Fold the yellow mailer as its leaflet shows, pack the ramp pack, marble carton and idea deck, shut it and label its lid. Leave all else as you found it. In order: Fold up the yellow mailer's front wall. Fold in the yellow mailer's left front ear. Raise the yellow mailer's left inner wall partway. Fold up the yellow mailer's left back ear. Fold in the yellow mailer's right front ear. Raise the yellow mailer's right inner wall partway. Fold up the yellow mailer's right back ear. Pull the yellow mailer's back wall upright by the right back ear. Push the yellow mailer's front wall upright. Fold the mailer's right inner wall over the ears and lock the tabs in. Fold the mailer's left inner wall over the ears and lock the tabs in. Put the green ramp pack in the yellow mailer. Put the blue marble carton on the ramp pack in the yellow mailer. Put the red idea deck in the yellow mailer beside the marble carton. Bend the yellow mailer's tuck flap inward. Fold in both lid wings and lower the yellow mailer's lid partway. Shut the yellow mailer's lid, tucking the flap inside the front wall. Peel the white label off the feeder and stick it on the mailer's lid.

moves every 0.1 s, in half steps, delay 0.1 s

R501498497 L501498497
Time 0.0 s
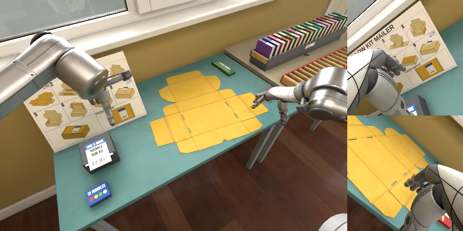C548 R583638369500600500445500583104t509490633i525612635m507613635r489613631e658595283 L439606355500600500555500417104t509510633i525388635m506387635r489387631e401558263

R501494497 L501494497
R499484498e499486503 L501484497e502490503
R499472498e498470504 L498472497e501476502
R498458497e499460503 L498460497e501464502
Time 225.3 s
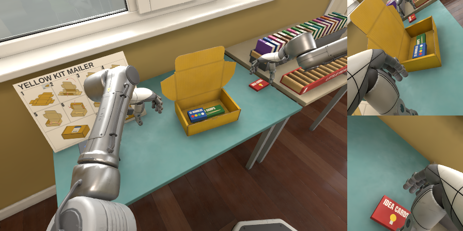C548 R603648440500600500446500584090t510498634i525604635m507604635r488604632e679551375 L470628365501600500431501428070t512492634i525406635m507406635r489406632e464581262

R501538497t501504500i500495500m500494501r500496500
R501546497t501504500i500495500m500495500r500496500
R501538497t501504500i500495500m500495500r500496500
R501526497t501504500i500495500m500495500r500495500
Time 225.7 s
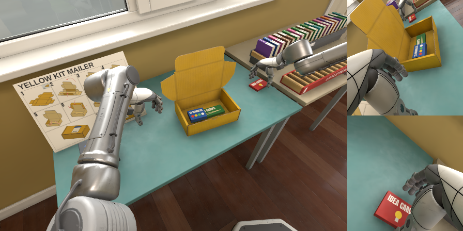C548 R603656440500600499446501584079t511503634i525598635m507598635r488600631e678557376 L470628365501600500431500428070t512492634i525406635m507406635r489406632e464581262

R501514497t501504500i500495500m500495500r500495500
R501506497t501504500i500495500m500495500r500495500
Rt501504500i500495500m500495500r500495500
Rt501504500i500495500m500495500r500495500
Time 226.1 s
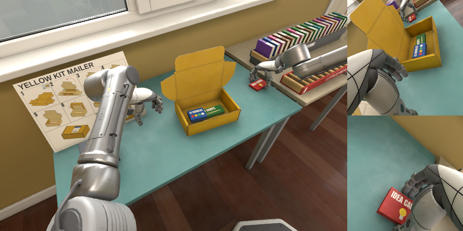C548 R603659440500600499446501584068t512508634i525592635m507592635r489594631e678561376 L470628365501600500431501428070t512492634i525406635m507406635r489406632e464581262

Rt501504500i500495500m500495500r500495500
Rt501505500i500495500m500495500r500495500
R501498497t501505500i500495500m500495500r500495500
Rt501504500i500495500m500495500r500495500
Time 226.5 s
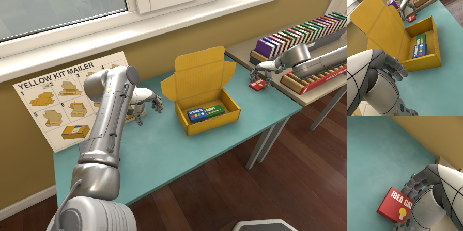C548 R603659440500600500446500584057t512513634i525586635m507585636r489587631e678561376 L470628365501600500431501428070t512492634i525406635m507406635r489406632e464581262

Rt500503500i500499500m500499500r500494500
Rt501510499i499496499m500498499r500495500
R501500497t501517498i499493499m500497499r500498500
Rt501519498i499492499m500496499r500497499
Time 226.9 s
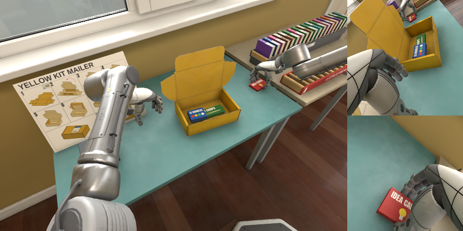C548 R603659440500600500446500584055t512513634i525584635m507584635r489583632e678561376 L470628365501600500431501428070t512492634i525406635m507406635r489406632e464581262

Rt501519498i500490499m500494499
Rt501519498
Rt501519498r500497500
R501494497t501519498r500498500
R499476496t501519498
R499452498t501519498r500497499
R499422498t501519498
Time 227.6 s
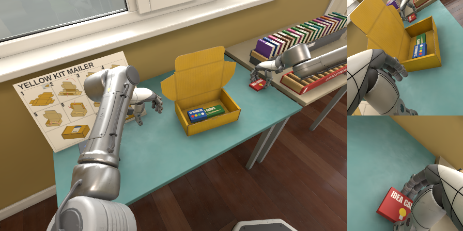C548 R603658440500600499446501584053t513514634i525583635m507584635r489583632e678560376 L470628365501600500431500428070t512492634i525406635m507406635r489406632e464581262

R500402493500502500500t501519498
R498400475500506500500t501519497r500498500
R491412455500510500500t501519497
R480440431500514500500t501519497
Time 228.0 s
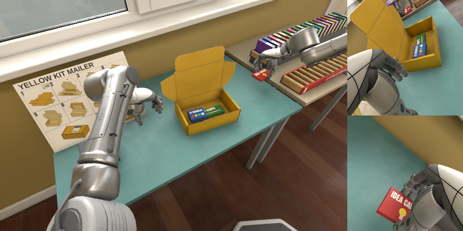C548 R602640439500600500448500585053t513514634i525583635m507584635r489584631e680545374 L470628365501600500431501428070t512492634i525406635m507406635r489406632e464581262

R466468414500516500500t501519498
R449484411500514500500t501519498
R436492417500512500500t501519498e482538520
R427496424498508501500t501519498e475558527
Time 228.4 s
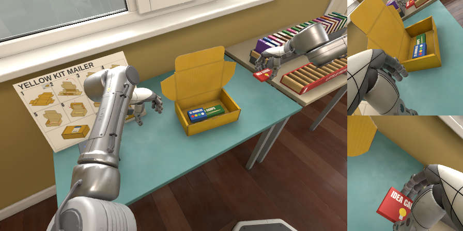C548 R597632425500600501456499590053t513514634i525583635m507584636r489584631e681539372 L470628365501600500431501428070t512492634i525406635m507406635r489406632e464581262

R423498426497506499500t501519497e466568533
R422498428499504498500t501519497e456580535
R428498433500504500500t501519497e450574534
R454498457t501519498e466550521
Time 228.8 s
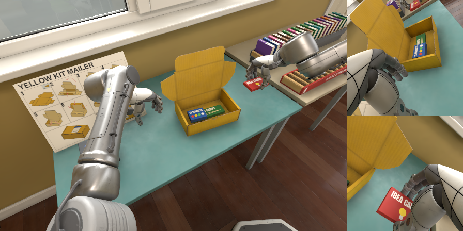C548 R580631408500600500462500593053t513514634i525584635m507584636r489584631e675552378 L470628365501600500431500428070t512492634i525406635m507406635r489406632e464581262

Rt501519498
Rt501519498
Rt501519497
R501498497t501519497
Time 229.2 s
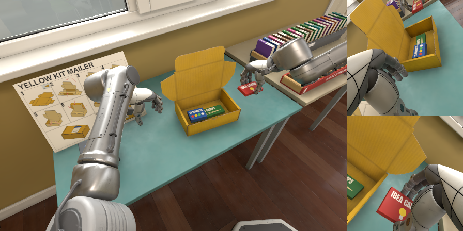C548 R574631403500600500463500593053t513514634i525583635m507584636r489584631e671558380 L470628365501600500431501428070t512492634i525406635m507406635r489406632e464581262

Rt501519497
R477498491t501519498
R438500484500502500500t501519498
R408502478500504500500t501519498
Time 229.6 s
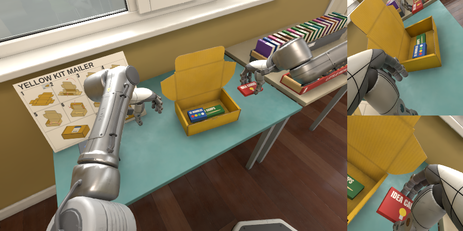C548 R574631402500600500463500593053t513514634i525584635m507584636r489584631e669559381 L470628365501600500431501428070t512492634i525406635m507406635r489406632e464581262

R397504476500506500500t501519497 L499498498500502500500
R398502475t501519497
R400502474502504499500t501519497e388558521
R413516479t500519498e401548512
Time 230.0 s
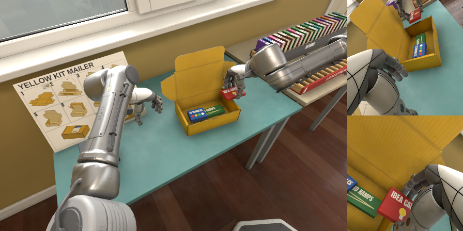C548 R552633398500600499466500594053t513514634i525584635m507584636r489584631e650575387 L470628365500600500430500428070t512492634i525406635m507406635r489406632e464581263

R435538486500502500500t500519498e427548499
R462560494501502502500t500519498e457548490
R486568500t500519497e482542488
R497564502t500519497
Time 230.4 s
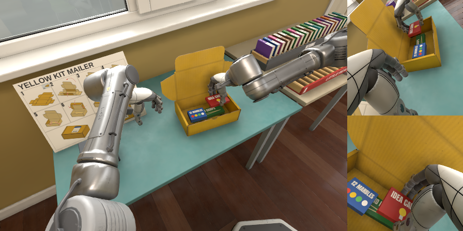C548 R538638395501600499468501595053t513514634i525583635m507584636r489584631e634585388 L470628365500600500430500428070t512492634i525406635m507406635r489406632e464581263

R501550502t500519497
R500536500t500519497
R501530497500500500500t500519497
R501520497t500519497
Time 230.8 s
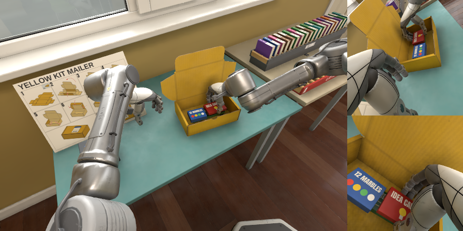C548 R537652396500600500468500595053t513514634i525584635m507584636r489584631e633591385 L470628365500600500430500428070t512492634i525406635m507406635r489406632e464581263

Rt500519498
Rt500519498
Rt500519498
Rt500519497
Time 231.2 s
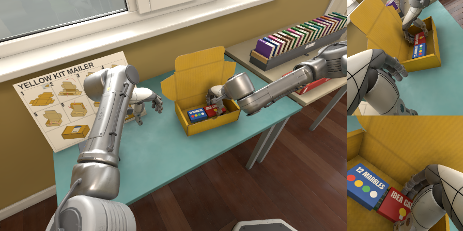C548 R537654396500600500468500595053t513514634i525583635m507584636r489584631e633593385 L470628365500600500430500428070t512492634i525406635m507406635r489406632e464581263

Rt500509499i499495499m500497499r500499500 L489498476500494500500t501496500i500503500m500504500r500503500
R501496497t500500499i500499500m500499500r500499500 L469498437500488500500t501492500i500507500m500507500r500507500
R501494497t500499500i500501500m500501500r500501500 L451500407500482500500t502490500i500510500m500510500r500509500
R499492496 L447498398500480500500t502489500i500510500m500510500r500510500e457512394
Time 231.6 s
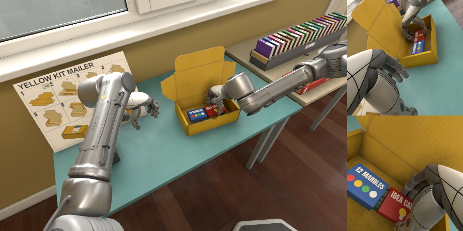C548 R537654396500600500468500595056t512512634i525584635m507584636r489584631e633593385 L466628357500600500435500424059t513487634i525411636m507412636r489411632e461582256

R501492497i500501500m500502500r500502500 L448498400500480500500t501497500i500505500m500505500r500505500e462506395
R502494499t500500501i500502500r500502500 L448498400500480500500t500498500i500505500m500504500r500505500
R502478496t499496500i500506500m500505500r500506500 L447500401499480498500t500498500
R503446491t499493500i500509500m500508500r500509500e498472511 L447500401499480498500
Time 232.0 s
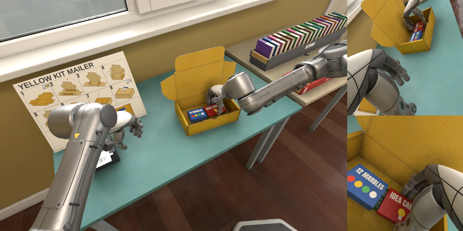C548 R537653396500600500468500595059t512512635i525586635m507586636r488586631e634593385 L455628336499600501447500415044t514480634i525420636m507420636r489420632e452585233

R504422485t499493499i500509500m500509500r500510500e498460516 L447498401499480498500t500494499i500504499m500503499
R504414485500498500500t500497500r500506500e498458516 L448498400500482500500t500500501i501500500m500501500
R500424486500490500500 L448500400500482500500t500500501i500499500
R491442487500474500500 L448500402499480498500m500499500
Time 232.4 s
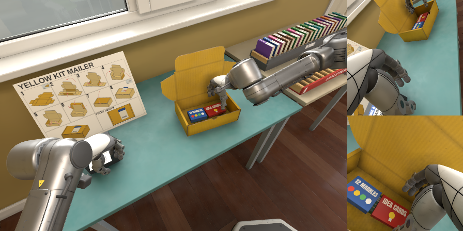C548 R538638393500600500467500594075t511505634i525596635m507596636r488597631e634586388 L444628315500600501459501409039t514477634i525423635m507422635r489421632e450584211

R487460487500464500500 L448500402499480498500
R483476490500462500500 L448498402498480501500
R484484491500462500500 L461498422498484501500
R483490492500460500500 L481498462
